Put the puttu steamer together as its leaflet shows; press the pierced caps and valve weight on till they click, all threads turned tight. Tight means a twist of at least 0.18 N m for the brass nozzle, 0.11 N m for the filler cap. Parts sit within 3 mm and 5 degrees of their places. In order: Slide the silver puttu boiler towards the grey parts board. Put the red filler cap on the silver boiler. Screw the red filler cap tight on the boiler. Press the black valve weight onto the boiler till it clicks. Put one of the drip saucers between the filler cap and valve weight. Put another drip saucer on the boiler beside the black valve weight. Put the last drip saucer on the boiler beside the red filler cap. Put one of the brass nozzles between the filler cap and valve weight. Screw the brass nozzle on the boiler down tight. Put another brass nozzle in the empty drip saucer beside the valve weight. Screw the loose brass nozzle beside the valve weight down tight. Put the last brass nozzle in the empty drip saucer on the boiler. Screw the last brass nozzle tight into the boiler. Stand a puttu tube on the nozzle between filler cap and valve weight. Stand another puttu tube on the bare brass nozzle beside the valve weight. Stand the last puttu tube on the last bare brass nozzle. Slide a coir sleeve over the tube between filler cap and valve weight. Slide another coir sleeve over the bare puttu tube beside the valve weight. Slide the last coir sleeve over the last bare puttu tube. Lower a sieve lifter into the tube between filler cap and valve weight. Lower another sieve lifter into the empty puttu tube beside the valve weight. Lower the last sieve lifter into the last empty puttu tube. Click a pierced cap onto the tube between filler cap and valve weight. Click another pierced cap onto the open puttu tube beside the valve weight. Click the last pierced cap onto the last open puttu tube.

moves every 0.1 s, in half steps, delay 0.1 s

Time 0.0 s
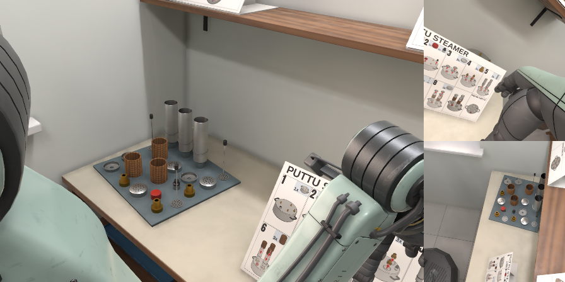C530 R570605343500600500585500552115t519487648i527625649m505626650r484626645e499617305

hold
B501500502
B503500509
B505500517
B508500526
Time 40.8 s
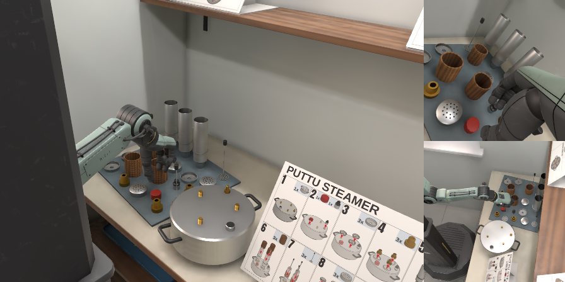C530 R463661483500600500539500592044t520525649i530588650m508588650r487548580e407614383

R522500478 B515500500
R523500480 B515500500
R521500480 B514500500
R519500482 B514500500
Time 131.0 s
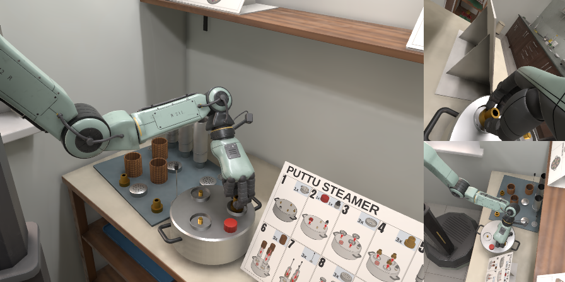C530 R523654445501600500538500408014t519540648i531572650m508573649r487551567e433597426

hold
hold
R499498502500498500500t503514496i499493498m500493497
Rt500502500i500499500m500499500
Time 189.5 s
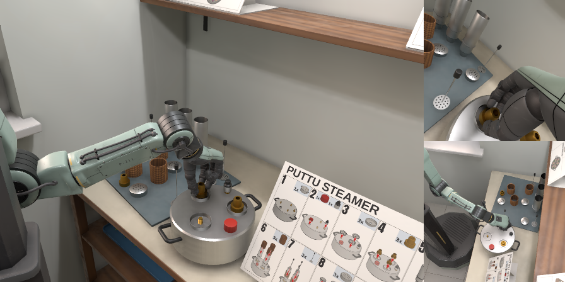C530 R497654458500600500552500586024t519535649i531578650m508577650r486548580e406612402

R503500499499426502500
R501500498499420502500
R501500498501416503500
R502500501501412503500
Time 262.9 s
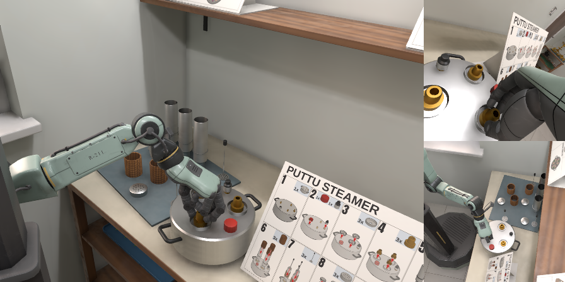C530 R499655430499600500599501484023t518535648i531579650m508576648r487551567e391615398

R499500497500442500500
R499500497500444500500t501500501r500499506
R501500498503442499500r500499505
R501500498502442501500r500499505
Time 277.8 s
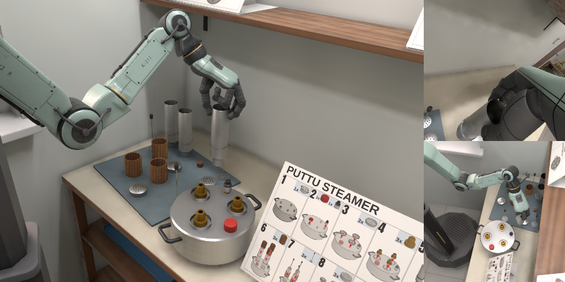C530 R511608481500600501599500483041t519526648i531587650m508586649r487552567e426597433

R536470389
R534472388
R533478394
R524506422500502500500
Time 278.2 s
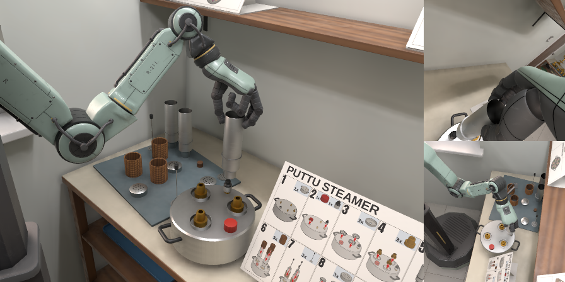C530 R519602456500600500599500483041t519526648i531587650m508587649r487552567e431599423

R513534452
R505530480
hold
hold
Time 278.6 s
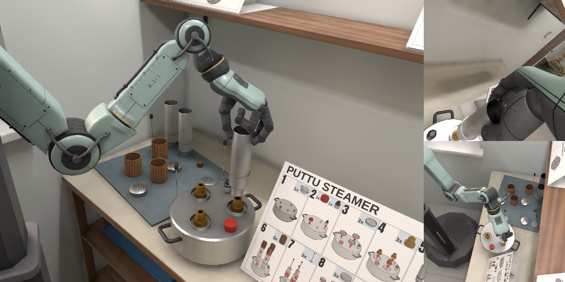C530 R523606444499600501598501483041t519526648i531587650m508586649r487552567e431601416

hold
hold
R500512500497500498500
R499524502495500497500
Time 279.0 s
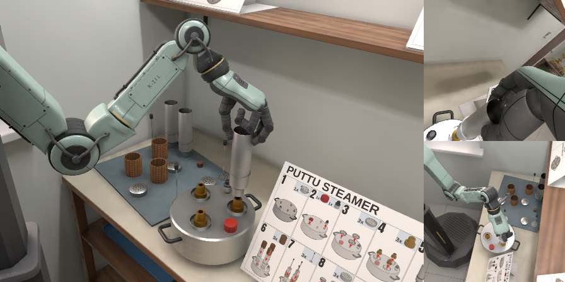C530 R523606444500600500598500482041t519526648i531587650m508586649r487552567e430601416

R498524503t502526493
R499518502
R500518500
R501520498
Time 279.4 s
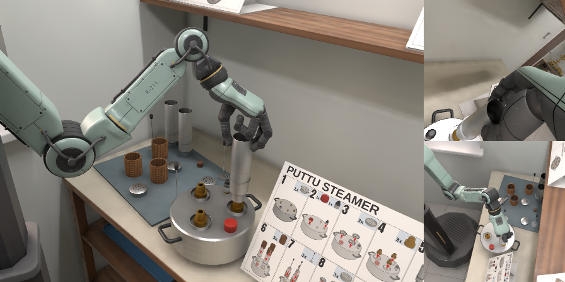C530 R523611445501600498598499482041t519526648i531587650m508586649r487552567e428603416

R498520499
R498516499
R500508500
R500502500
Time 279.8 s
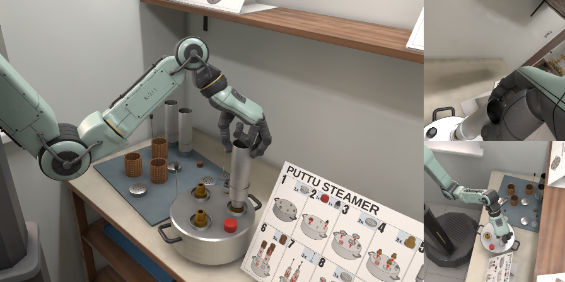C530 R523615444501600498598499482041t519526648i531587650m508586649r487552567e426604415

hold
hold
Rt501514498i499493499m500494499
R500502500500498500500t499500500i500499500m500499500
Rt500499500i500501500m500501500
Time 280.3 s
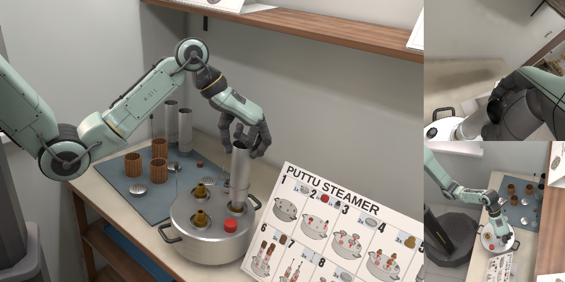C530 R523615444501600498598499483042t519526649i531587650m508587650r487552567e426604415

R498498499500502500500
R500486500t500500499i500501500m500501500
R499468502i500501500m500501500
R496450511t500496500i500505500m500505500r500500501
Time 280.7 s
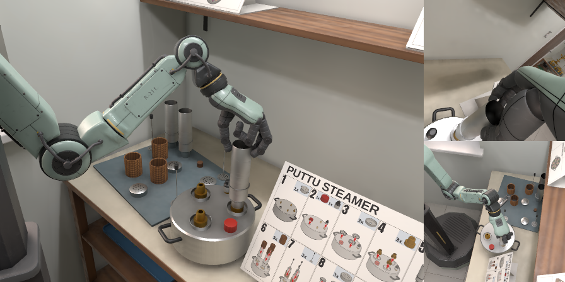C530 R523613444501600498598499482046t519524648i531589650m508588650r487552567e426604415

R489444528t500491501i500509500m500509500r500498505
R475466564i500507500r500499506
R461492597499498502500t500495500m500504500r500499506
R452506616r500499506
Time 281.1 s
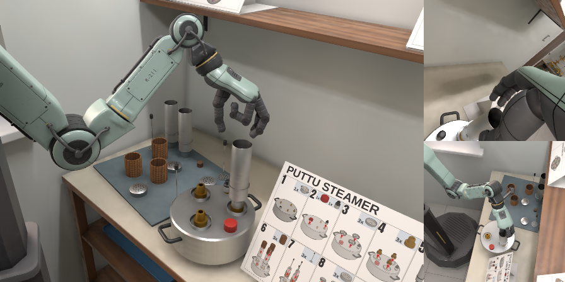C530 R519605454501600498598499482062t519516649i531597650m508597650r487551572e429601420

R452510620500498500500r500499506
R452514616502498501500r500498505
R453512614
R453510614502498501500
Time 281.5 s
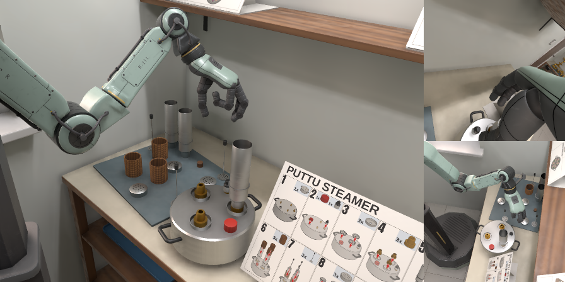C530 R508607480501600498599499483062t519516648i531597650m508597650r487549579e425598432

R451512617502496501500
R451512617
R452512616
R453512614503498499500
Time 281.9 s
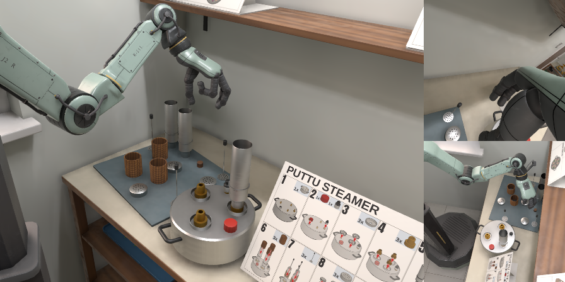C530 R497610507500600498599500485062t519516648i531597650m508597650r487548580e422593445

R452512616
R452512616502498501500
R454512612502496501500
R460524599
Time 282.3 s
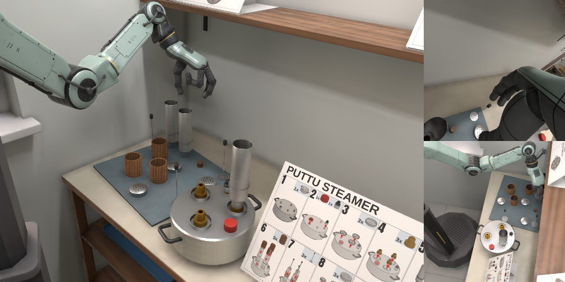C530 R487613532500600498599500486062t519516648i531597650m508597650r487548580e418584459

R468538585504498500500
R479556557
R492572523
R499560502
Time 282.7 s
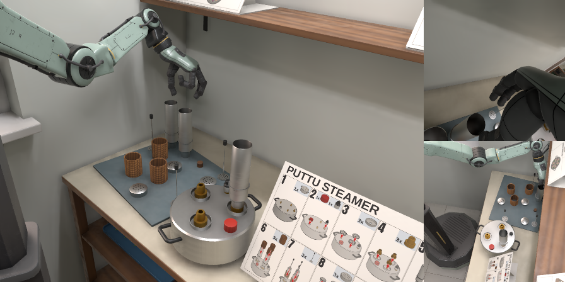C530 R480621548500600499599500487062t519515648i531597650m508597650r487548580e416574469

R502528497
hold
hold
hold
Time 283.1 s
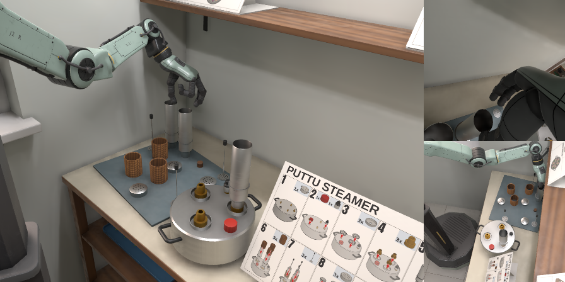C530 R480629548500600500599500487062t519515648i531597650m508597650r487548580e415575469

hold
hold
R503500499
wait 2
R498504499
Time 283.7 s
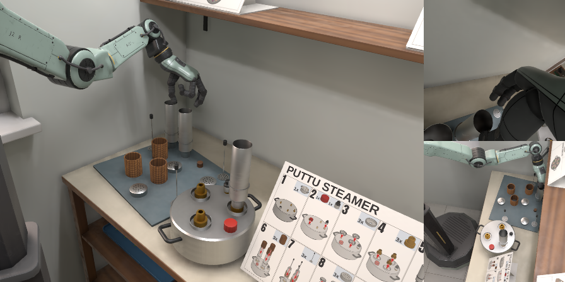C530 R481629548500600500599500487062t519515648i531597650m508597650r487548580e416575469

R497532501
R497562501
R497560501
R500540500
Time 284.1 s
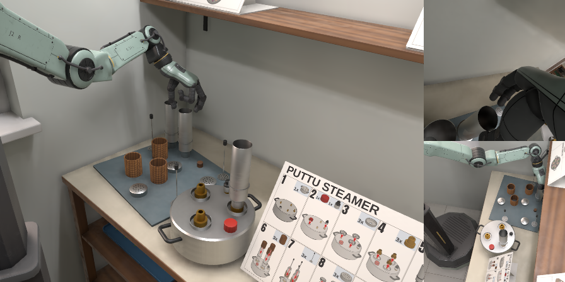C530 R480636548500600500599500487062t519515648i531597650m508597650r487548580e416575469

R500520500
hold
hold
hold
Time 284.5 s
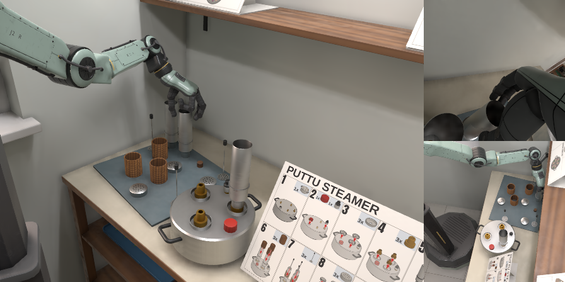C530 R480642548500600500599500487062t519515648i531597650m508597650r487548580e416575469

hold
Rt500504500i500496500m501497500
R500500500500498500500t500507500i500493500m501493500
Rt500510500i500490500m500490500
R500498500500502500500t500501500i500499500m500499500
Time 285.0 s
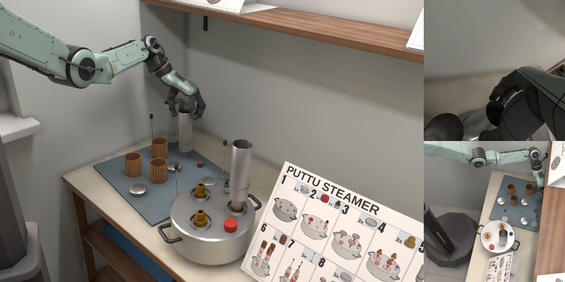C530 R480642548500600500599500488056t519518648i531593650m508594650r487548580e416575469

R500498500500500500500t501508499i500496499m500497499r500500499
R500500500t502519496i499491498m500492497r500500497
Rt503531493i498484497m499485496r500500496
R498498499500502500500t502529492i498485497m499485496
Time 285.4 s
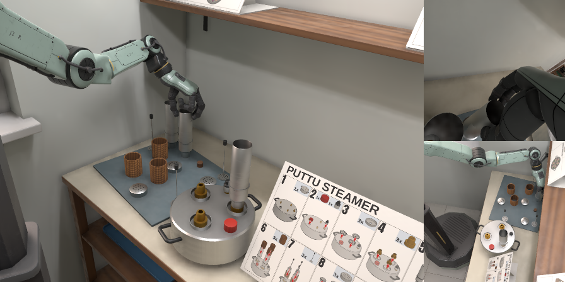C530 R480642548500600500599500488044t520526648i531588649m508589649r487548578e416575469

R498486499t502529492i498484497m499485496r500500497
R500472500m500485496r500500497
R500466500t503529492r500500497
R500464496r500501497
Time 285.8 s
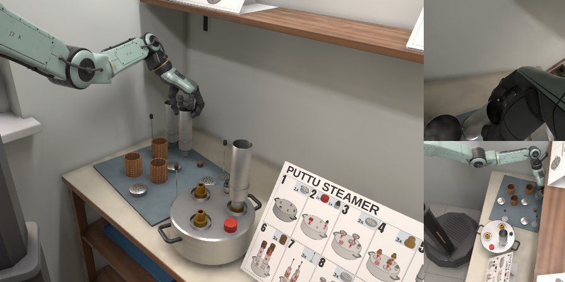C530 R480639548500600500599500487042t519527648i530587650m507588649r487548574e415575469

R504454481500498500500r500501497
R506448465500496500500
R509454448498494499500r500501497
R512464435498492499500
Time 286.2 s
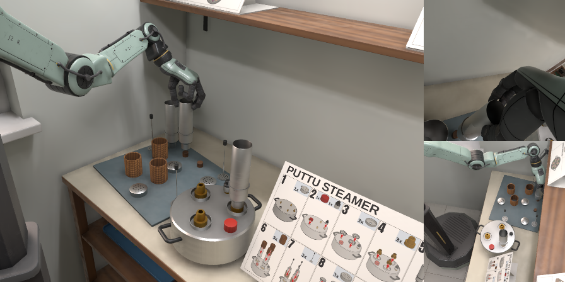C530 R481629544500600501599500489042t519527648i530587650m508588649r487549571e415580465

R514472427500492500500
R516472419499492502500t503528492i499485497m500486496r500502499
R517468410497490501500
R517466402497488501500
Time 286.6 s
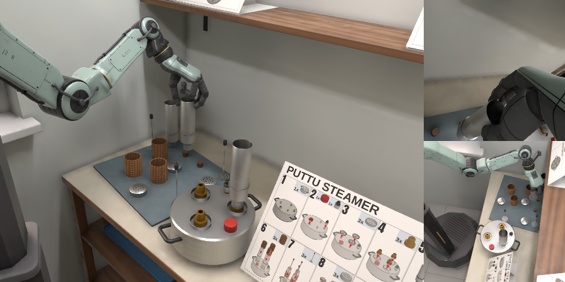C530 R483623531500600501600500494042t519527648i530587650m508588649r487550568e415591453

R519462391499486502500
R522458381500484500500t503527493i498486497
R524458378498484499500t503526493m500487496
R524458378497484501500
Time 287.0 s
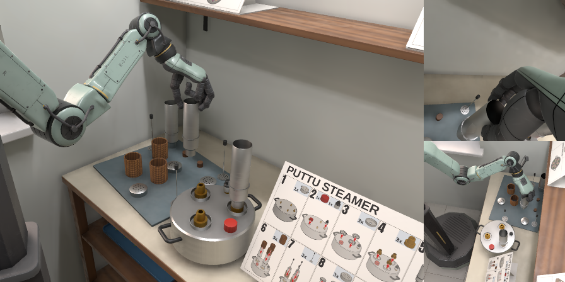C530 R488613505500600501600500506042t519527648i531587650m508588650r487552568e415600438

R523458379499486502500t503525494i498487497
R523458379499486502500
R523458379497486501500
R522468386497488501500
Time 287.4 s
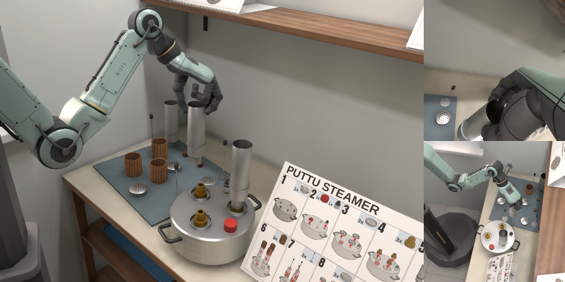C530 R493604478500600501598499518042t519526648i531587650m508588650r487552568e417605425

R517500413497492501500
R512530447499496502500
R504524477
R500508496498500499500
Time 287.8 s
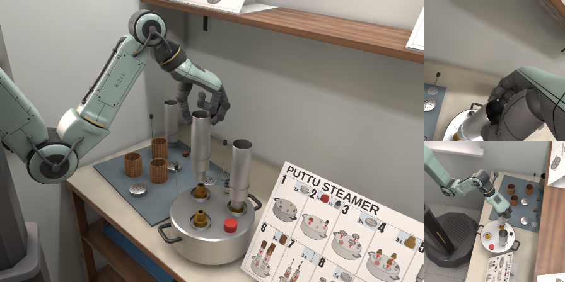C530 R497604458500600501597500524042t519526648i531586650m508588650r487552568e417607415

hold
hold
R503504499
R503510499
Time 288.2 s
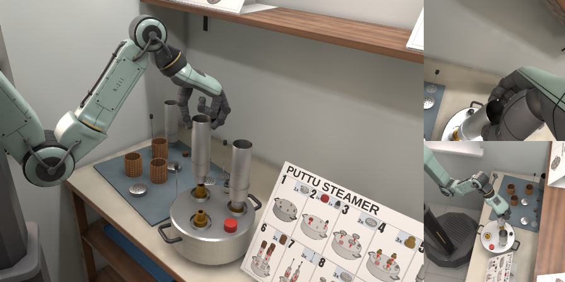C530 R497605458500600500597500524042t519526648i531586650m508588650r487552568e416608414

R503514499
R500516500
R498518499
R500520500
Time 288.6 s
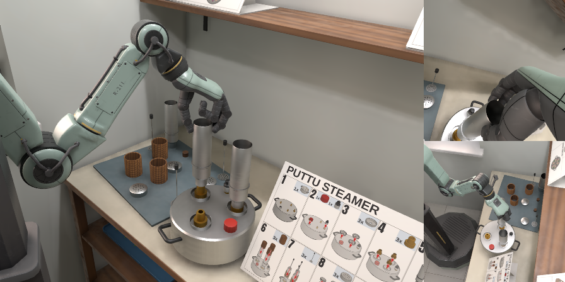C530 R498607458500600500597500524042t519526648i531586650m508588650r487552568e415608413

R500518500
R498518499
R498518499
R500518500
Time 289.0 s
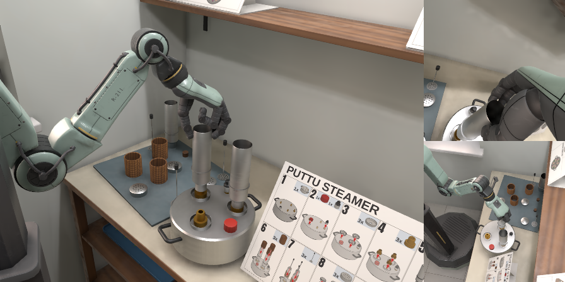C530 R498612458500600500597500524042t519526648i531586650m508587650r487552568e412610412

R500510500
hold
hold
hold
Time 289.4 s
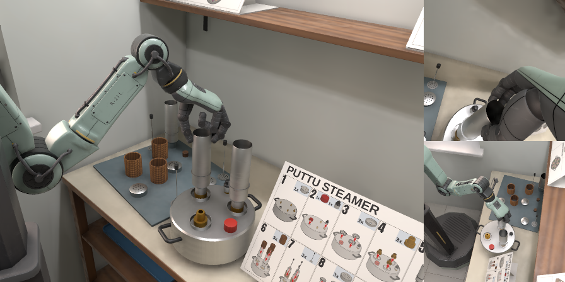C530 R497615458500600500597500524042t519526648i531586650m508587649r487552568e411610411

R500502500500498500500t502513498i499493499m500494499
Rt501500500i500499500m500499500
Rt500499500i500501500m500501500
R500498500500502500500i500501500
R500486500t499500500i500501500m500501500
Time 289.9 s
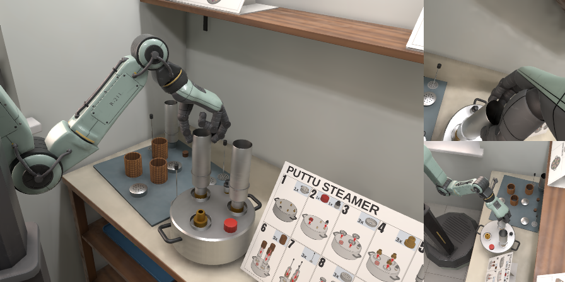C530 R497615458500600500597500525045t519524649i531587650m508588650r487552568e411610411

R499470502i500501500m500501500
R498452508500498500500t500496500i500505500m500505500r500500501
R494446522500496500500t500491500i500508500m500509500r500498505
R482468559500490500500r500497508
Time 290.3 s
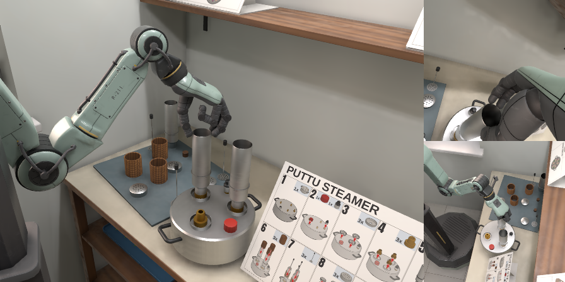C530 R497609459501600500597499525048t519523649i531589650m508590650r487552568e414609413

R471496594499486502500t500495500m500503500r500497508
R468512613500482500500r500499506
R467518615500480500500t501500500i499501500r500500504
R465520614500478500500
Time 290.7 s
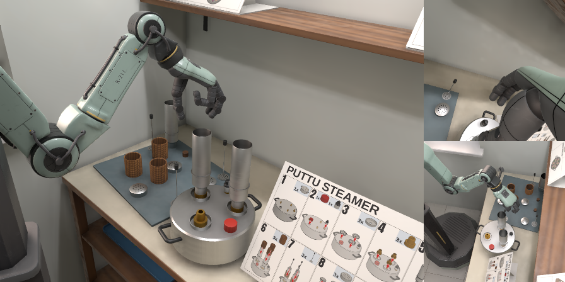C530 R492606477500600500594500534063t519515649i531596650m508597650r487548577e416606421

R465520614502478501500
R467520615503476499500
R467522615503476499500
R467522615503476499500
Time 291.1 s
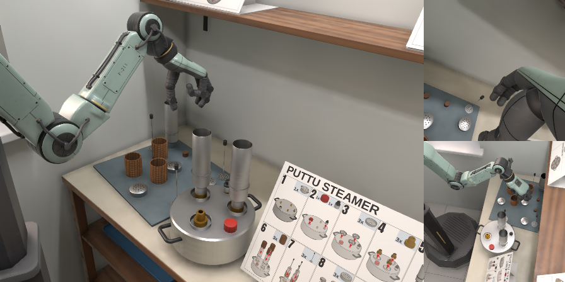C530 R484610502500600499587500550063t520515649i530597650m508597650r487549579e415603431

R467520615503476499500
R467520615502476501500
R468520613503476502500
R468520613504476500500
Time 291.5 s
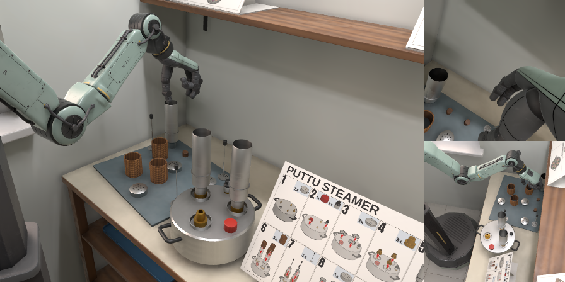C530 R477615528500600498576501565063t520515649i530597650m508597650r487549579e415598442

R467520615503478499500
R467522615503480499500
R469526607503484499500
R477540577503488499500
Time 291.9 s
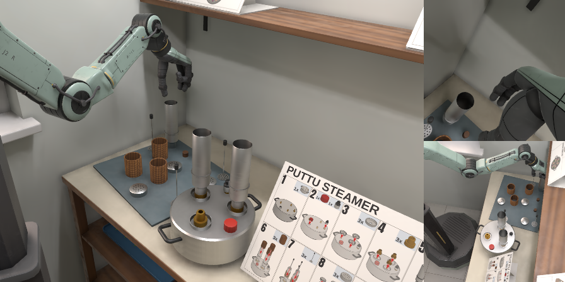C530 R470619550499600498565502576063t520515649i530597650m508597650r487549579e416588455

R488550546505492499500
R495536520505496499500
hold
hold
